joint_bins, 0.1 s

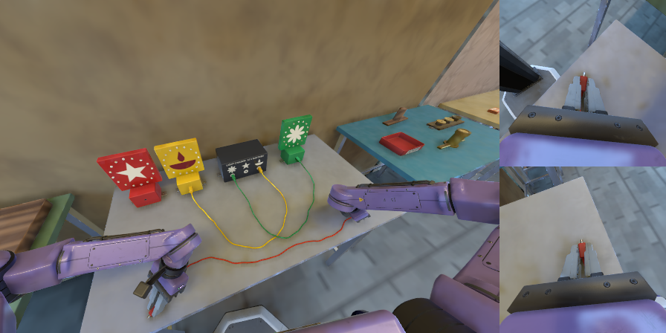R joints 138 62 8 119 28 98 114, 399 -505 821, 3 -70 -71, -100 -5 0, 13. L joints 78 50 75 131 38 144 164, 234 229 820, -46 48 -74, 72 69 0, 13. Torso joints 692. Base. Head -9 44. Camera 131 -14 1412, 71 -12 -70, -16 -99 0

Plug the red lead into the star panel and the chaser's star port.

135 128 124 131 128 129 124 0 134 127 126 131 128 131 123 0 128 128 128 128 128 128
